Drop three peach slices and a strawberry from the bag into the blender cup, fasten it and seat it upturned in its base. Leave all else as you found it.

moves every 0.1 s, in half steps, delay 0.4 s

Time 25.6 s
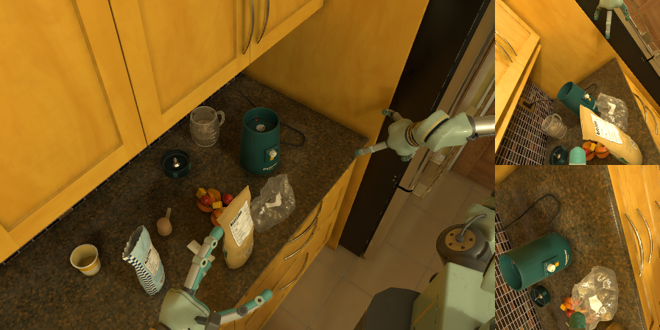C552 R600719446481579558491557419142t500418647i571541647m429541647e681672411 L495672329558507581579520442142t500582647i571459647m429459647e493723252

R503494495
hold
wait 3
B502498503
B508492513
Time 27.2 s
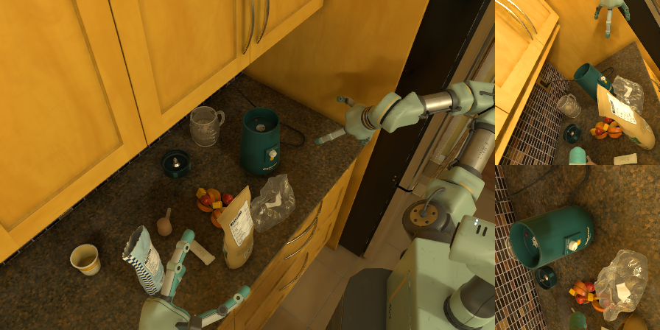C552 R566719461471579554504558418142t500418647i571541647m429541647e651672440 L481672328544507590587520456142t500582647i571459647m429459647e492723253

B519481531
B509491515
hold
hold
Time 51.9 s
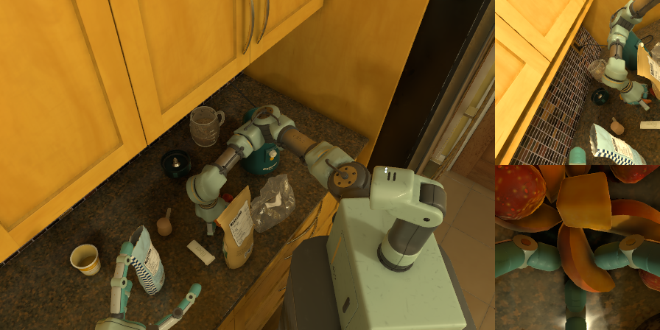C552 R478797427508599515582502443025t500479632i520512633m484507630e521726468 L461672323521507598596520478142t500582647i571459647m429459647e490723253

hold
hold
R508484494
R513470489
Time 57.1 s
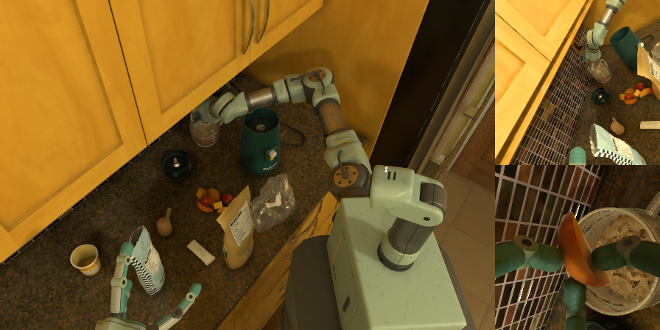C552 R462761518456565562539576448023t500479631i518510632m485507630e557703484 L461672324521507598596520478142t500582647i571459647m429459647e490723253

hold
hold
hold
hold
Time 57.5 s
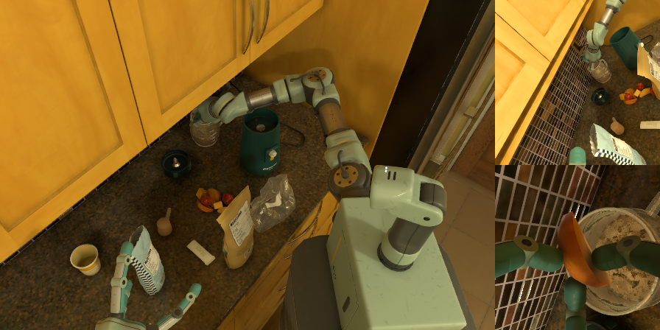C552 R462761518456565562539576448023t500479631i518510632m485507630e557703484 L461672324521507598596520478142t500582647i571459647m429459647e490723253

hold
hold
hold
hold
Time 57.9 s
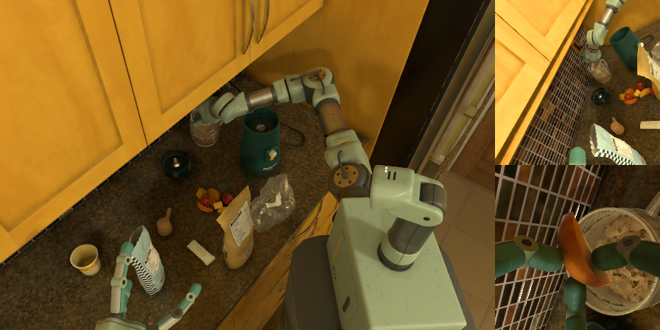C552 R462761518456565562539576448023t500479631i518510632m485507630e557703484 L461672323521507598596520478142t500582647i571459647m429459647e490723252

hold
hold
hold
hold
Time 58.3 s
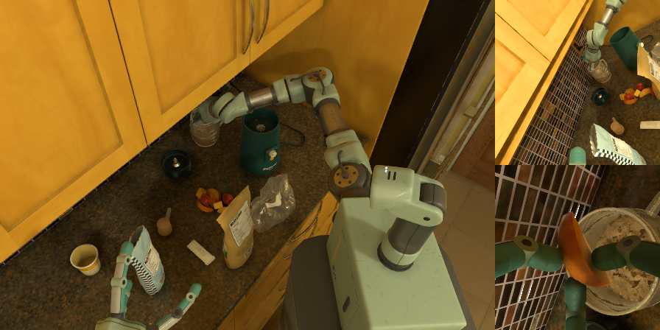C552 R462761518456565562539576448023t500479631i518510632m485507630e557703484 L461672323521507598596520478142t500582647i571459647m429459647e490723252

hold
hold
hold
hold
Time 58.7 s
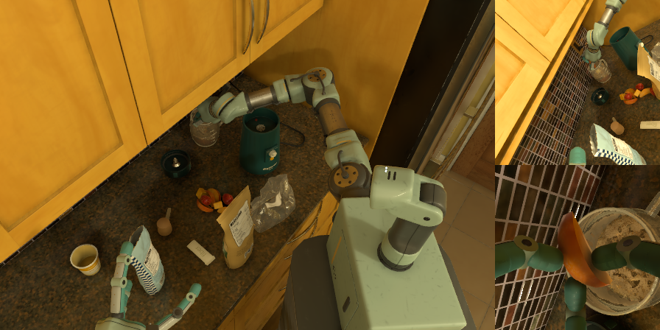C552 R462761518456565562539576448023t500479631i518510632m485507630e557703484 L461672323521507598596520478142t500582647i571459647m429459647e490723252

hold
hold
hold
Rt500501500i497498499m502500499
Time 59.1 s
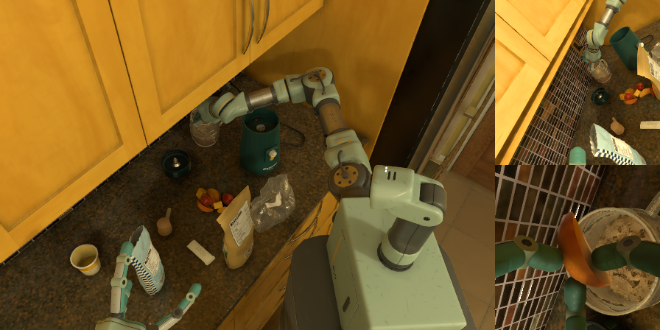C552 R462761518456565562539576448023t500479631i518510632m485507630e557703484 L461672323521507598596520478142t500582647i571459647m429459647e490723252

Rt500499500i499500500m501500500
Rt500498500i501501500m499501500
Rt500497500i503501500m497502500
Rt500496500i504502500m496502500
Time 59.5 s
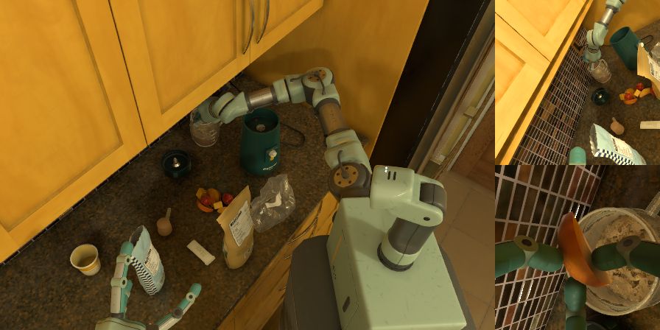C552 R462761518456565562539576448023t500479631i518510632m485507630e557703484 L461672323521507598596520478142t500582647i571459647m429459647e490723252

Rt500492501i507504500m491505501
Rt500493501i506504500m491506502
Rt500495501m493506502
Rm496504501
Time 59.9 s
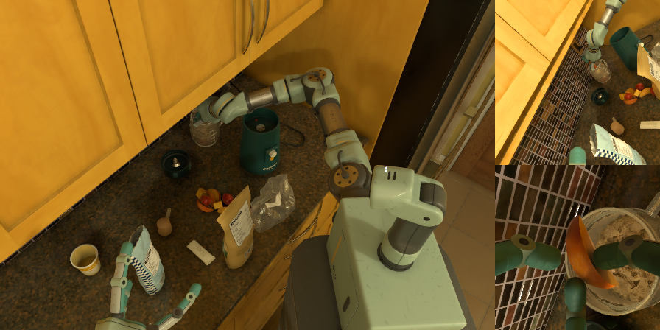C552 R462761518456565562539576448027t500477631i520511632m483508630e557703484 L461672323521507598596520478142t500582647i571459647m429459647e490723252

Ri501501500
hold
R502494499
hold
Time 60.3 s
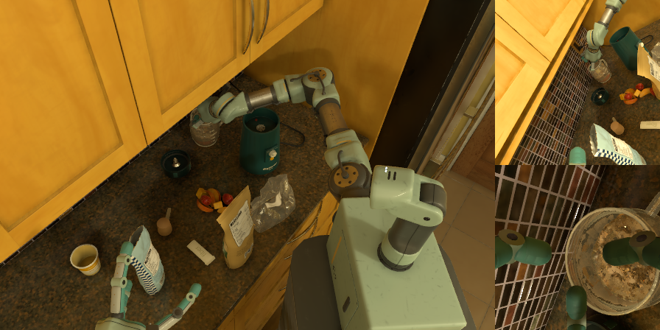C552 R462761518456565562539576448044t500469632i526515632m475514632e557703484 L461672323521507598596520478142t500582647i571459647m429459647e490723252

hold
R505482495
R509458488
R516450469498496499500
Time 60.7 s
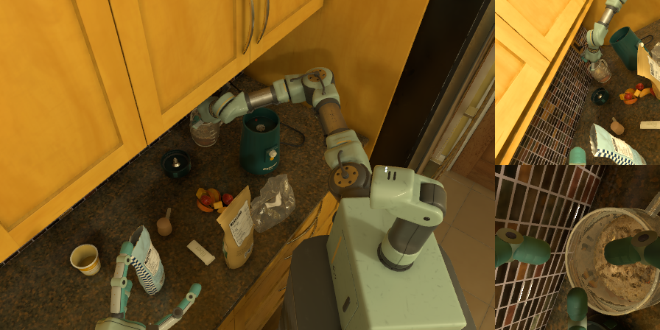C552 R462761518456565562539576448046t500469633i527516632m473515632e557703484 L461672323521507598596520478142t500582647i571459647m429459647e490723252

R520460445493488496500
R523490421484480490500
R519524404477476484500
R516548391475478475500
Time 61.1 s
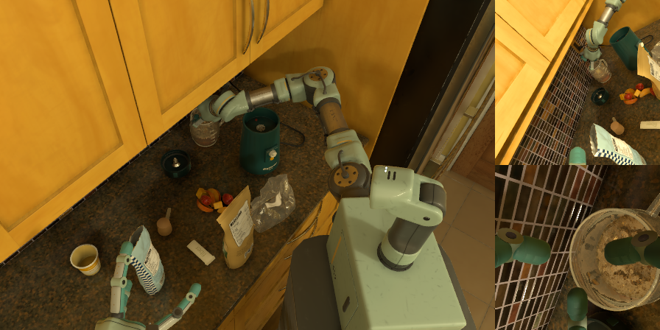C552 R463758517456565562539576448046t500469633i527516632m473515632e558703484 L461672324521507598596520478142t500582647i571459647m429459647e490723252

R514554384473482468500
R511552379472484464500
R510546374473486462500
R512544375471486459500
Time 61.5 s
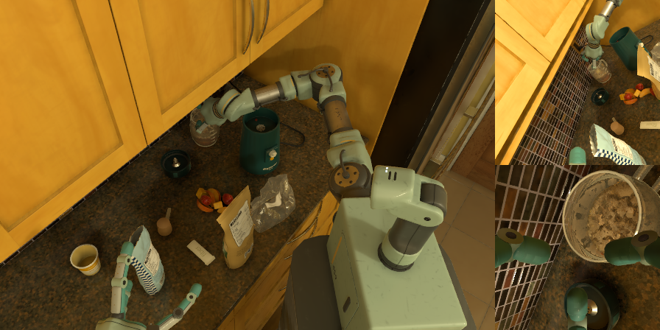C552 R466757505454572552548569447046t500469633i527516632m473515632e562700484 L461672323521507598596520478142t500582647i571459647m429459647e490723252

R512542375471486461500
R510542374470484463500e426530483
R510542374468482465500e425528478
R507542376467480467500e426528477
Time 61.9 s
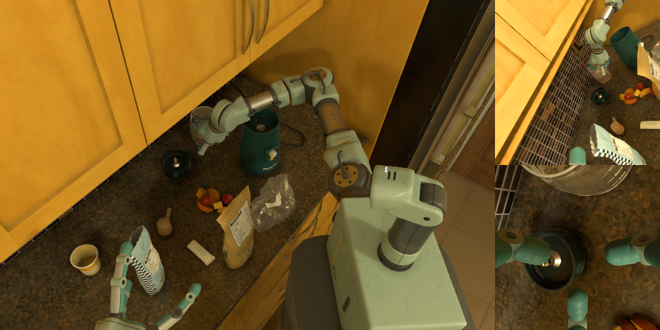C552 R467767486465586536565550442046t500469633i527516632m473515632e556703484 L461672324521507598596520478142t500582647i571459647m429459647e490723253

R507540378467480469500e430528476
R508536390470482472500
R507528409475486477500
R506518436481490485500
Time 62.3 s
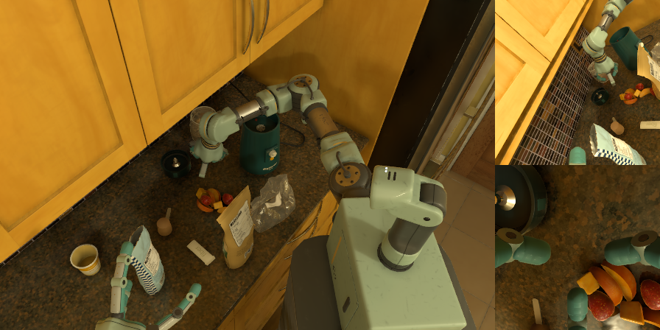C552 R468774466481597518577526442046t500469633i527516632m473515632e546708482 L461672323521507598596520478142t500582647i571459647m429459647e490723253

R504510462
hold
hold
hold
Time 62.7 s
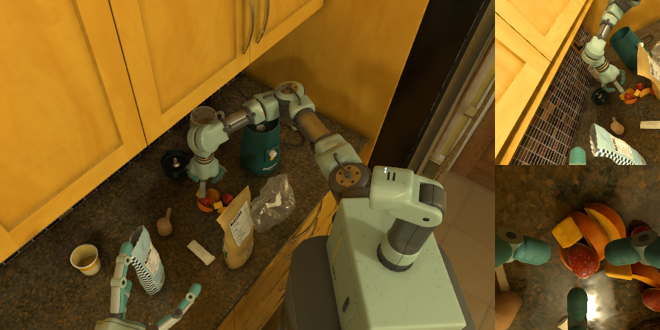C552 R469780448495600501585505447046t500469633i527516632m473515632e536712478 L461672323521507598596520478142t500582647i571459647m429459647e490723253

hold
hold
hold
hold
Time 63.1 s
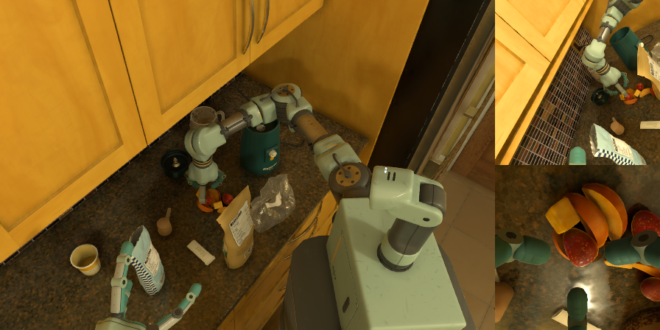C552 R469782445497600497586501449046t500469633i527516632m473515632e534713477 L461672324521507598596520478142t500582647i571459647m429459647e490723253

hold
hold
hold
hold
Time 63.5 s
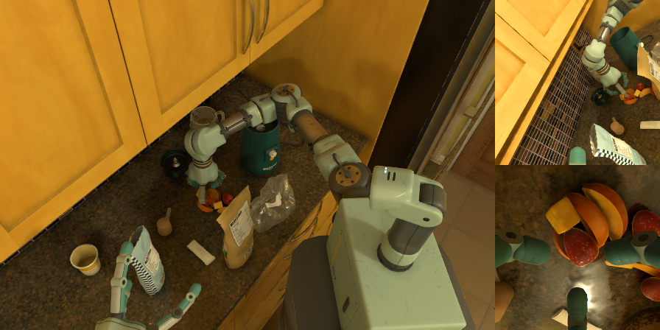C552 R469782445497600497586501449046t500469633i527516632m473515632e534713477 L461672323521507598596520478142t500582647i571459647m429459647e490723253

hold
hold
hold
hold
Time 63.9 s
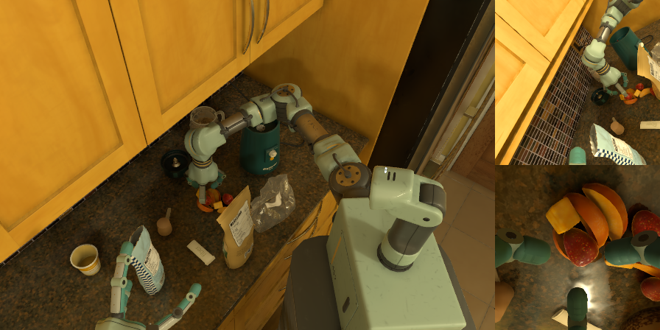C552 R469782445497600497586501449046t500469633i527516632m473515632e534713477 L461672323521507598596520478142t500582647i571459647m429459647e490723253

hold
hold
hold
hold
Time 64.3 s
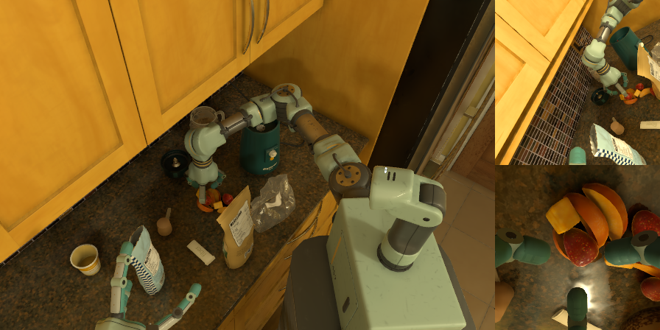C552 R469782445497600497586501449046t500469633i527516632m473515632e534713477 L461672323521507598596520478142t500582647i571459647m429459647e490723253

hold
hold
hold
hold
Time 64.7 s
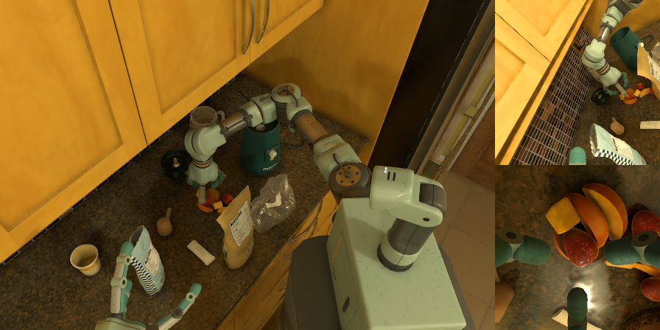C552 R469782445497600497586501449046t500469633i527516632m473515632e534713477 L461672323521507598596520478142t500582647i571459647m429459647e490723253

hold
hold
hold
hold
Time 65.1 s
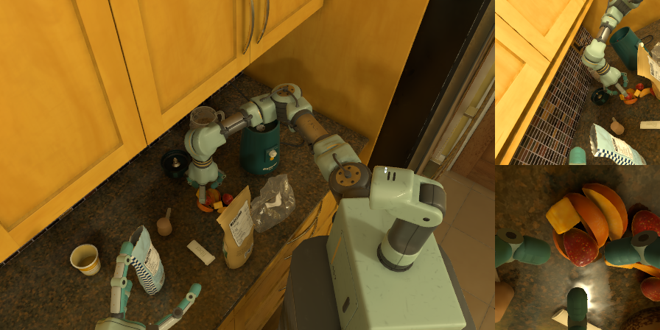C552 R469782445497600497586501449046t500469633i527516632m473515632e534713477 L461672323521507598596520478142t500582647i571459647m429459647e490723253

hold
hold
hold
hold
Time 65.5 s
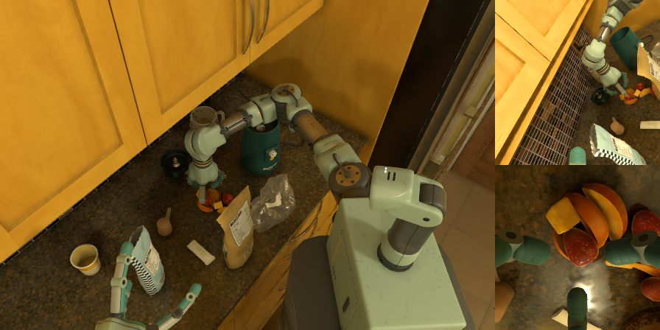C552 R469782445497600497586501449046t500469633i527516632m473515632e534713477 L461672323521507598596520478142t500582647i571459647m429459647e490723253

hold
hold
hold
hold
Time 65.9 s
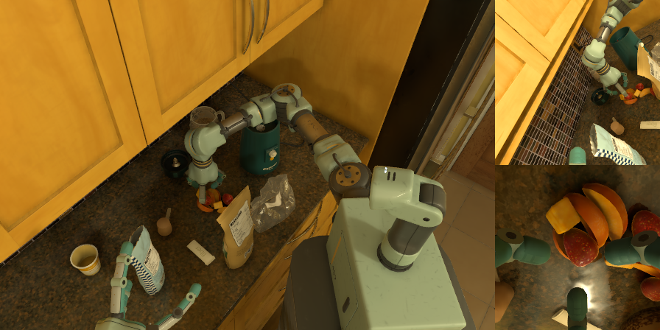C552 R469782445497600497586501449046t500469633i527516632m473515632e534713477 L461672323521507598596520478142t500582647i571459647m429459647e490723253

hold
R505512489505498497500t500499501i501500501m499501501
R506528479509494498500
R507538475509494496500
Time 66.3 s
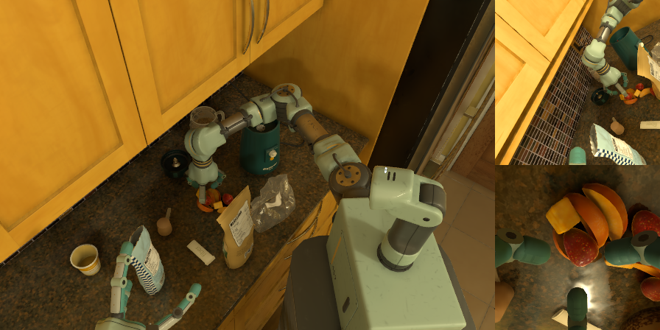C552 R469782445497600497586501449046t500469633i527516632m473515632e534713477 L461672323521507598596520478142t500582647i571459647m429459647e490723253

R506538479509494498500
R505532487
R504528493
R503526497
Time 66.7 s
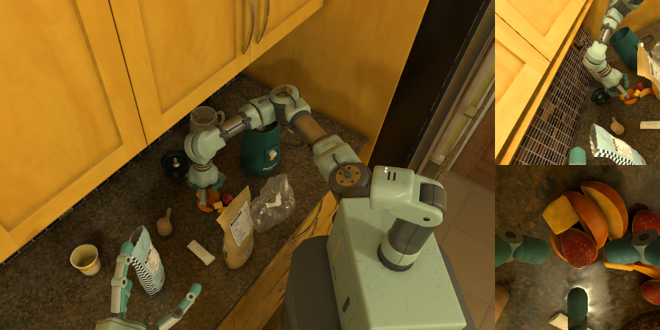C552 R470784444498600500587501450048t500468633i528516633m473516633e533714477 L461672324521507598596520478142t500582647i571459647m429459647e490723253

R502524499
R502518499
hold
hold
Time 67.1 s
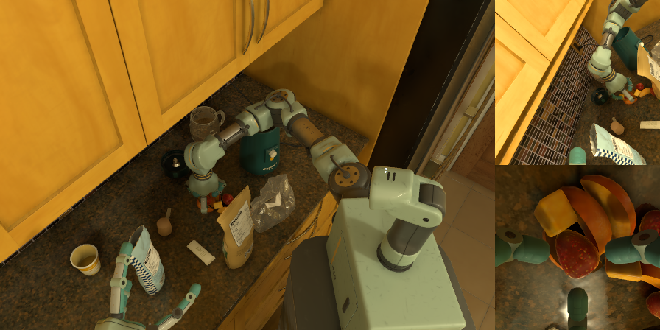C552 R470790442499600502588502452048t500468633i528516633m472516633e531717475 L461672323521507598596520478142t500582647i571459647m429459647e490723253

hold
hold
hold
hold
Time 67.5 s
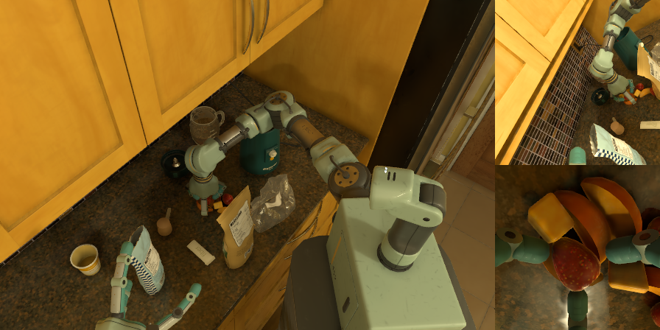C552 R470793442499600503588502452049t500468633i528516633m472516633e530718475 L461672323521507598596520478142t500582647i571459647m429459647e490723253

Rt500503499m502499499
Rt500505499m504498499
hold
Rm504497500
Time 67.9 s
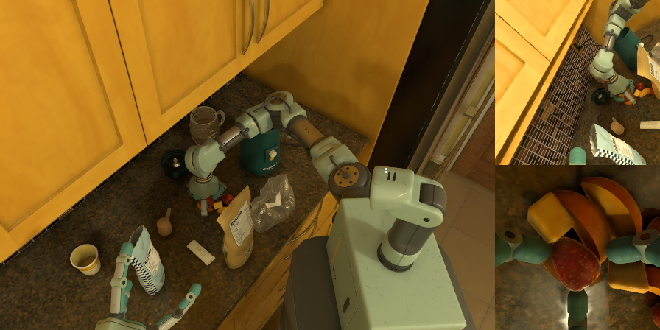C552 R470793442499600503588502452049t500468633i528516633m472516633e530718475 L461672323521507598596520478142t500582647i571459647m429459647e490723253

Rt500504500m504497500
Rt500506500m504497500
Rm504498500
Rt500500499i497498499m502499499
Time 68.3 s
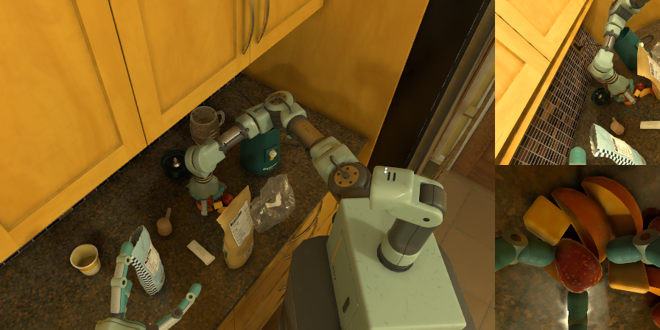C552 R470793442499600503588502452043t500472633i528516633m476514632e530718475 L461672323521507598596520478142t500582647i571459647m429459647e490723253

Rt500500498i493496497m504498497
Rt500501498i493496497m505498497
Ri495497498m503498498
Rt500502500i498499499m502499500
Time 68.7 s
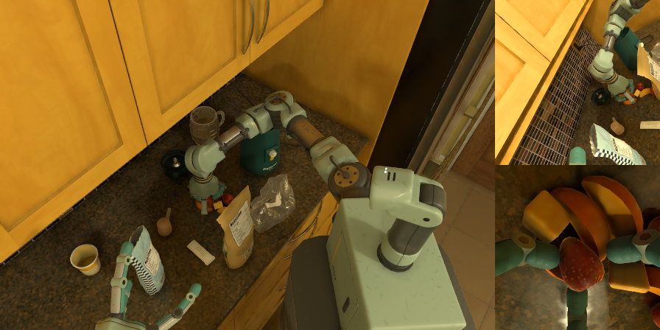C552 R470793442499600503588502452037t500477633i528516634m479512633e530718475 L461672323521507598596520478142t500582647i571459647m429459647e490723253

Rt500503500i499499500m502499500
Ri498498499
Ri498498500m502498500
hold
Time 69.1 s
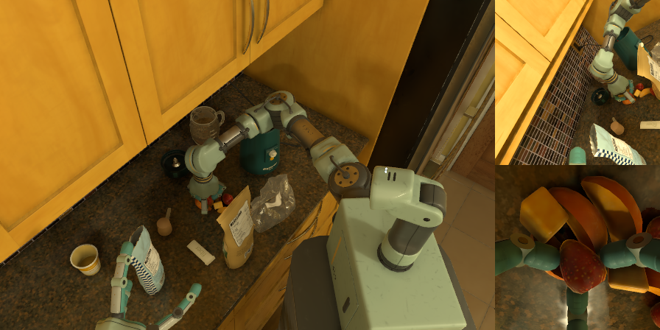C552 R470793442499600503588502452032t500477631i524514631m482510630e530718475 L461672323521507598596520478142t500582647i571459647m429459647e490723253

Rt500503499
Ri498498500m503498499
Rt500504498i498497499
Ri497497499m504498498
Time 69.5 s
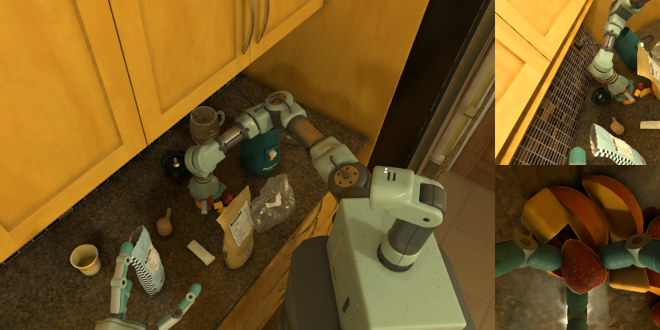C552 R470793442499600503588502452029t500478632i523513631m483509631e530718475 L461672323521507598596520478142t500582647i571459647m429459647e490723253

Rt500502499i498498500m503498499
Rt500501500i499499500m501499499
Ri498498499m502499499
Rt500502499
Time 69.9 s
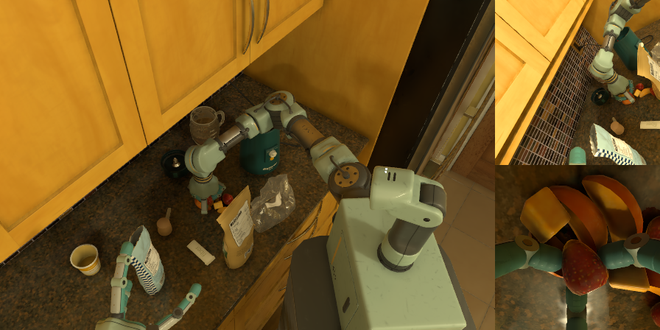C552 R470793442499600503588502452027t500480631i523513631m484509631e530718475 L461672323521507598596520478142t500582647i571459647m429459647e490723253

Rt500501499i499498500m501500499
hold
hold
Rt500503499i498498500m503499499
